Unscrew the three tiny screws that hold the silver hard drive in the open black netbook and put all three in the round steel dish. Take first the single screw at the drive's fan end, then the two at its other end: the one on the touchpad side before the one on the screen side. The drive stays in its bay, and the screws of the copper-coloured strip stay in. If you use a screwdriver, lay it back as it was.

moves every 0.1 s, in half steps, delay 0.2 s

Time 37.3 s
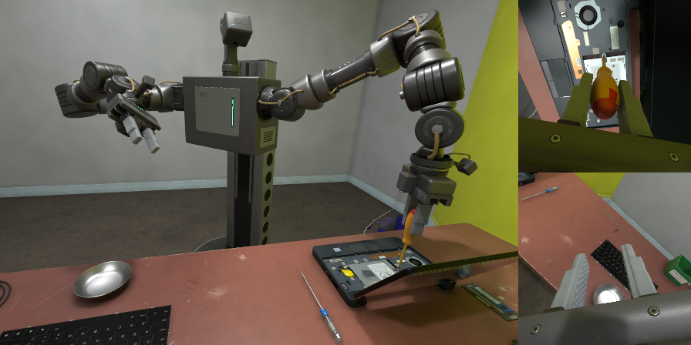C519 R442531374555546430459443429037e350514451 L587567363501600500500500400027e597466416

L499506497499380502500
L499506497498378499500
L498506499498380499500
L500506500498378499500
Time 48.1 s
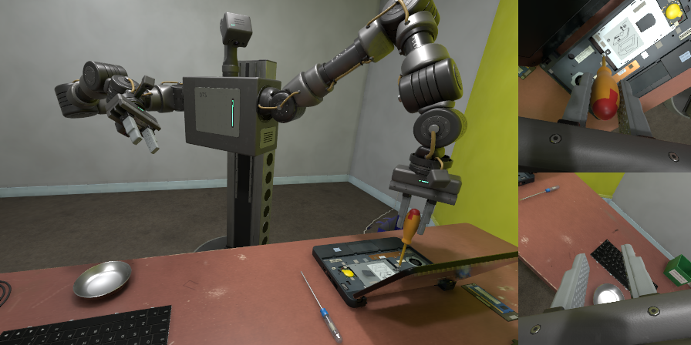C519 R442531374555546430459443429037e350514451 L586567363499600500426499567027e586455411

L503500499498618499500
L503500499498610499500
L501504498498574499500
L501506498499524497500
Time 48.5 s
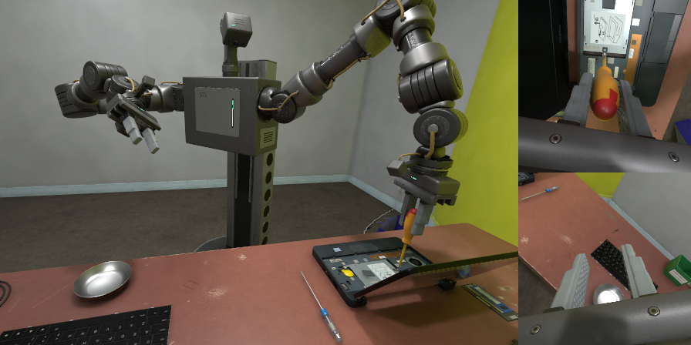C519 R442531374555546430459443429037e350514451 L586567363499600501498499600027e581452409

L501508498498460499500e505504499
L501508498498412499500e517510507
L500508500498386499500
L498508499498380499500
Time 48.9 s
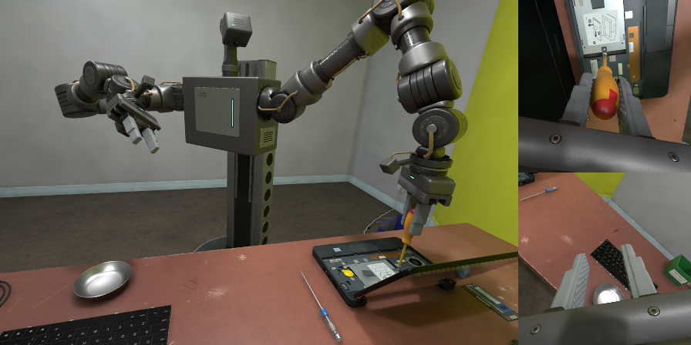C519 R442531374555546430459443429037e350514451 L586567363500600500502500600027e579451408

L501508498498378499500
L501508498499380502500
L501508498499378502500
L499508497497378501500
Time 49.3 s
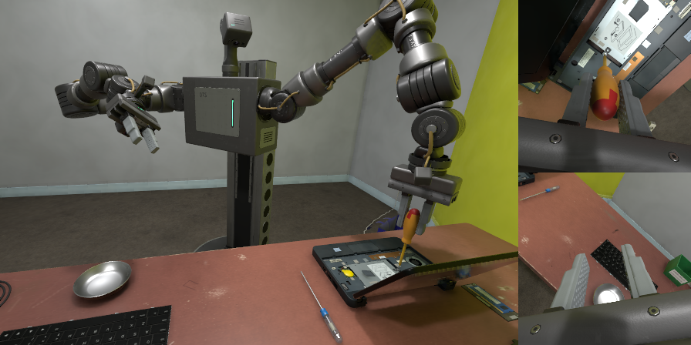C519 R442531374555546430459443429037e350514451 L586567363501600501429500571027e584454410

L499508497498378499500
L499508497500378500500
L501508498500378500500
L501506498499378502500e521522507
